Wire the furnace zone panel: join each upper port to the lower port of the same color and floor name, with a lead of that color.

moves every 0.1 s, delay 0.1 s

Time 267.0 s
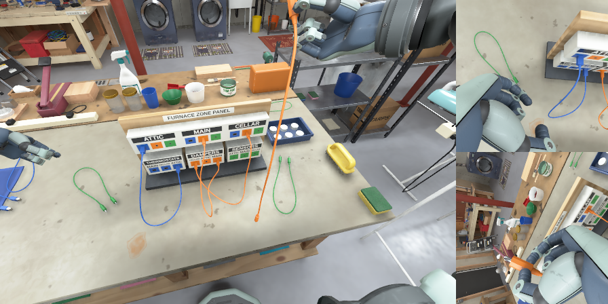C548 R519517330406482528505574567003t515527590i516547592m505538553r491536547e612540270 L402581319582557493546428448019t514483590i514438591m505464563r492466556e417515262 E492549

hold
hold
hold
hold
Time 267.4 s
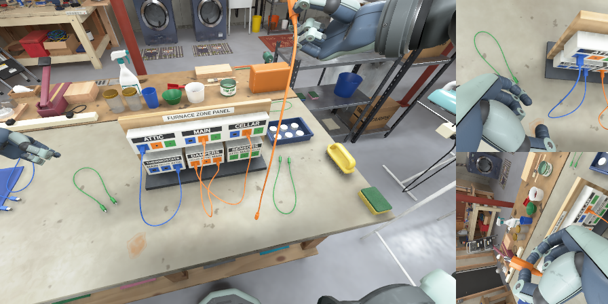C548 R519517331406482528505574567003t515527590i516547592m505538553r491536547e612540270 L402581319582557493546428448019t514483590i514438591m505464563r492466556e417515261 E492549

hold
hold
hold
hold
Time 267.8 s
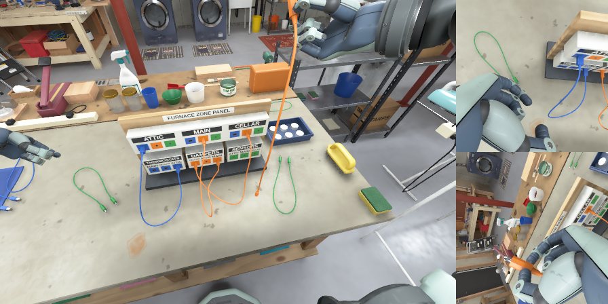C548 R519517331406482528505574567003t515527590i516547592m505538553r491536547e612540270 L402581319582557493546428448019t514483590i514438591m505464563r492466556e417515261 E492549

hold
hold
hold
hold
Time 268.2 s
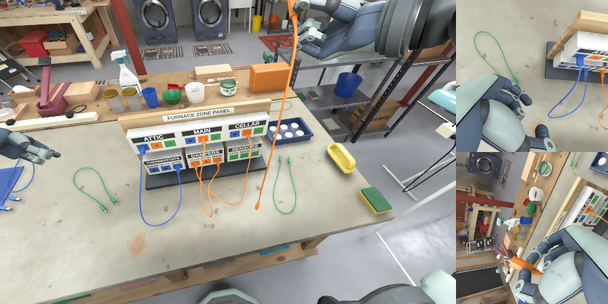C548 R519517331406482528505574567003t515527590i516547592m505538553r491536547e612540270 L402581319582557493546428448019t514483590i514438591m505464563r492466556e417515262 E492549

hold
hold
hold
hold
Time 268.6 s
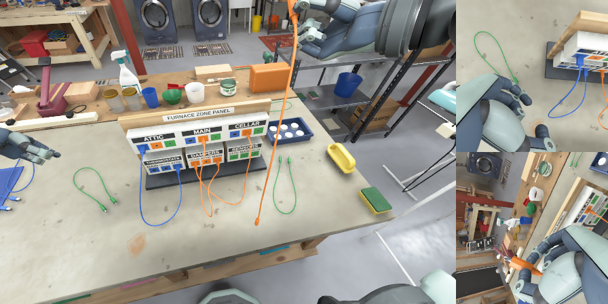C548 R519517331406482528505574567003t515527590i516547592m505538553r491536547e612540270 L402581319582557493546428448019t514483590i514438591m505464563r492466556e417515261 E492549

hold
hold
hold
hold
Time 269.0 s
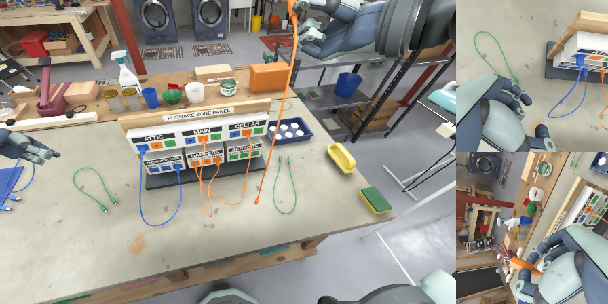C548 R519517331406482528505574567003t515527590i516547592m505538553r491536547e612540270 L402581319582557493546428448019t514483590i514438591m505464563r492466556e417515261 E492549

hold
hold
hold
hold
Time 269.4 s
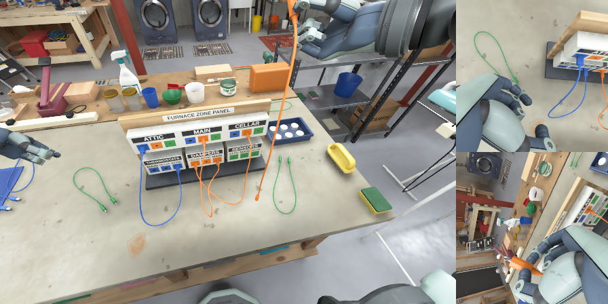C548 R519517331406482528505574567003t515527590i516547592m505538553r491536547e612540270 L402581319582557493546428448019t514483590i514438591m505464563r492466556e417515261 E492549

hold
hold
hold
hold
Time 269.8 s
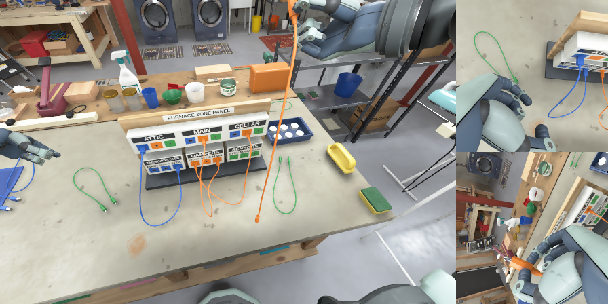C548 R519517331406482528505574567003t515527590i516547592m505538553r491536547e612540270 L402581319582557493546428448019t514483590i514438591m505464563r492466556e417515261 E492549

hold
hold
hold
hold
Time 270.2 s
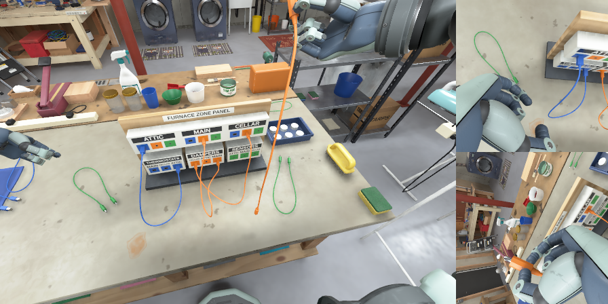C548 R519517331406482528505574567003t515527590i516547592m505538553r491536547e612540270 L402581319582557493546428448019t514483590i514438591m505464563r492466556e417515261 E492549

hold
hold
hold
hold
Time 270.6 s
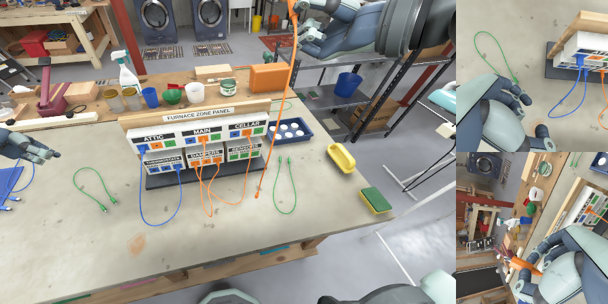C548 R519517331406482528505574567003t515527590i516547592m505538553r491536547e612540270 L402581319582557493546428448019t514483590i514438591m505464563r492466556e417515261 E492549

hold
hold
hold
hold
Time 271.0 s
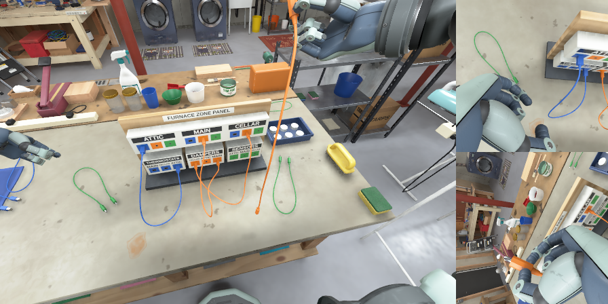C548 R519517331406482528505574567003t515527590i516547592m505538553r491536547e612540270 L402581319582557493546428448019t514483590i514438591m505464563r492466556e417515261 E492549

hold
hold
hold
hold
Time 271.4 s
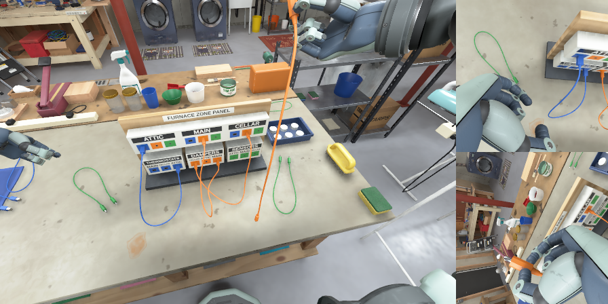C548 R519517331406482528505574567003t515527590i516547592m505538553r491536547e612540270 L402581319582557493546428448019t514483590i514438591m505464563r492466556e417515261 E492549

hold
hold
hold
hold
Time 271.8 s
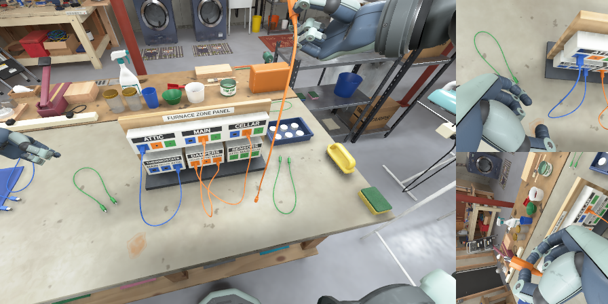C548 R519517331406482528505574567003t515527590i516547592m505538553r491536547e612540270 L402581319582557493546428448019t514483590i514438591m505464563r492466556e417515261 E492549

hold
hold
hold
R500500499
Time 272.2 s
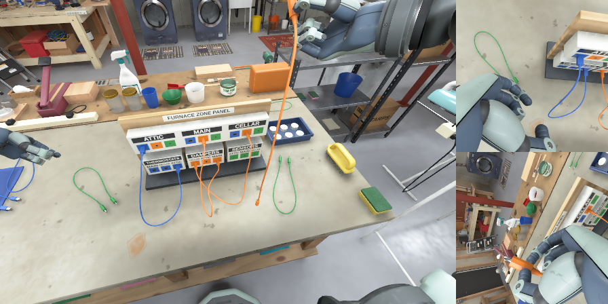C548 R519517331406482528505574567003t515527590i516547592m505538553r491536547e612540270 L402581319582557493546428448019t514483590i514438591m505464563r492466556e417515261 E492549

R500504500
R501510502
R502519505500499499500
R502527509500499498500
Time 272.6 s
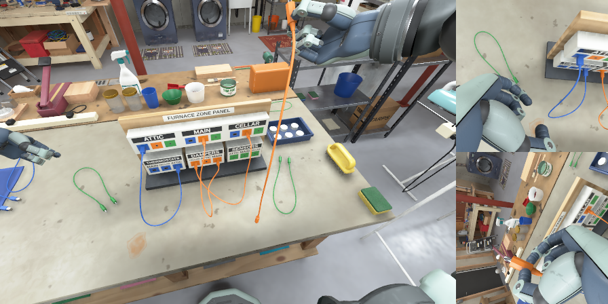C548 R519520332406482528505574567003t515527590i516547592m505538553r491536547e613541271 L402581319582557493546428448019t514483590i514438591m505464563r492466556e417515262 E492549

R503532514500499498500
R505533519500498499500
R507532524500499499500
R508528528
